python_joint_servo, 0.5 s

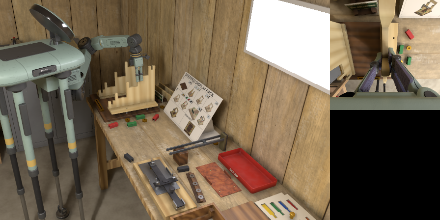R joints -45 116 64 110 60 98 -54, 613 -138 231, 9 -5 -99, -35 -94 2, 12. Torso joints 610. Base. Camera -644 -1563 1051, 64 60 -48, 70 -71 4
arm.servo_j([-0.791, 2.023, 1.123, 1.927, 1.053, 1.710, -0.939])
arm.gripper.move(0.012)
torso.move(0.610)
base.move(0.000, 0.000, 0.000)

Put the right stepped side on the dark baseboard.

arm.servo_j([-0.796, 2.002, 1.150, 1.965, 1.075, 1.680, -0.951])
arm.gripper.move(0.000)
